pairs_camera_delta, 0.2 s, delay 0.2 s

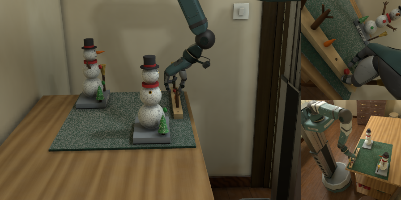R 97 -45 1517, 1 82 57, -100 6 -7, 16, tips 15 25 125, 15 68 126, 6 44 74. Base. Camera 517, -3 -94 -34

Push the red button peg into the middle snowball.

position x=+1 y=+0 z=+0 rotation rx=-0.1 ry=-0.1 rz=+0.0 grip=-10 thumb thumb_x=+0 thumb_y=+7 thumb_z=+0 index index_x=+0 index_y=-7 index_z=+0 middle middle_x=+0 middle_y=+0 middle_z=-1
